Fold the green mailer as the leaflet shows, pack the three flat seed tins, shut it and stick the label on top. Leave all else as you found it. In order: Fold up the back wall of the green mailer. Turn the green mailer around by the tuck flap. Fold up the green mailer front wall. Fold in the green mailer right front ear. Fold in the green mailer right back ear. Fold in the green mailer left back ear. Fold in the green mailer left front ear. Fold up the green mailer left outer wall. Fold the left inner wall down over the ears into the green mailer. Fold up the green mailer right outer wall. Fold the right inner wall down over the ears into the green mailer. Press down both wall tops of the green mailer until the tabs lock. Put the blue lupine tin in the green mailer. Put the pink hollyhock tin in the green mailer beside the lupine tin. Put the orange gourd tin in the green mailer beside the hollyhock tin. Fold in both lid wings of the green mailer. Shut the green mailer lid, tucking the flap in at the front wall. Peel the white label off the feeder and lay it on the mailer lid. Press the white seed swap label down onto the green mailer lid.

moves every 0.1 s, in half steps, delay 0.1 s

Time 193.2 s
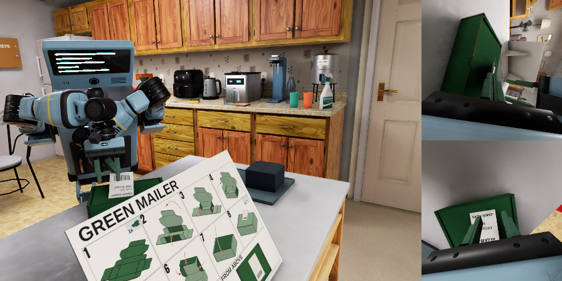C514 R422583457504599488404500471042e346531486 L419588481570545444515415450000e444524531

R530544517 L499518502
R509550508 L500506500
R499546502
R499536502
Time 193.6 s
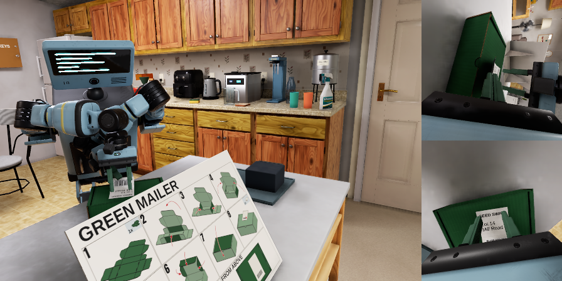C514 R426593459504599488404500471042e350536486 L419591481570545444515415450000e444526530

R499520502 L500500500
hold
hold
R502506496 L500494500500500500514
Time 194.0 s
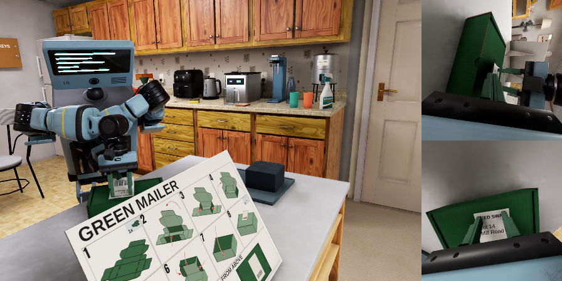C514 R426595459504599488404500471042e349537486 L419591481570545444515415450000e444526530

R502508494 L500488500
R502508494 L500490500
L498496506
L484498537e478472506
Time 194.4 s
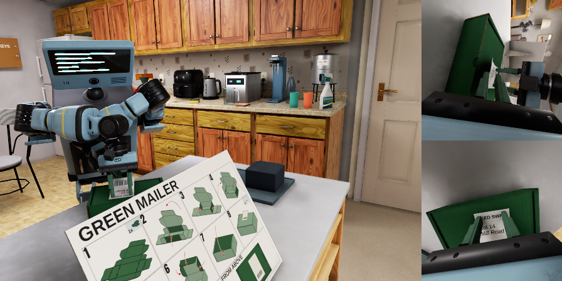C514 R426595459504599488404501471042e350538486 L419589481570544444514415450014e444525530

L481496566e472462510
L518490564500502500500
L565486545500504500500
L592484524500510500500
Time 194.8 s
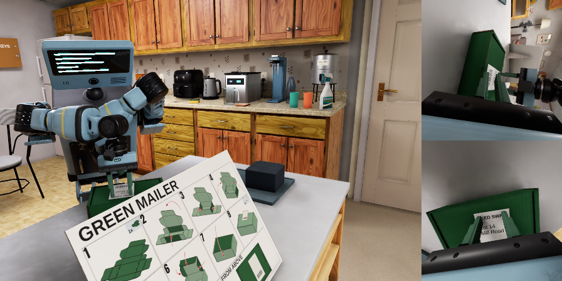C514 R426595459504599488404501471042e350538486 L423587494569544443513414450014e447517535

R501504498 L597486511500514500500e603480555
R500488500 L596484504500516500500e609486566
R499472502 L595482502503518499536e612496578
R495474517 L594476499501518498500e625522590
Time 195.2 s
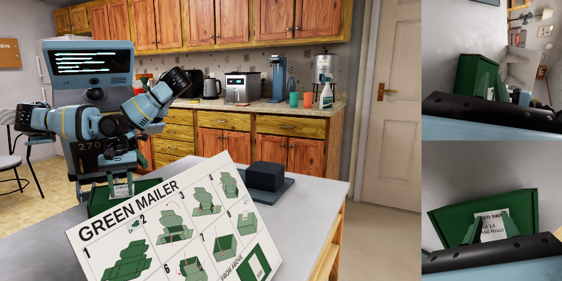C514 R426593458504599488404500471042e350536486 L444583496561545435507415448017e470514549

R489488537 L593474496500520500500e633548607
R487498545 L592472494500520500500e624564618
R487502540 L594470494498520499500e604572627
R492520525 L593470496498520499500e583572631
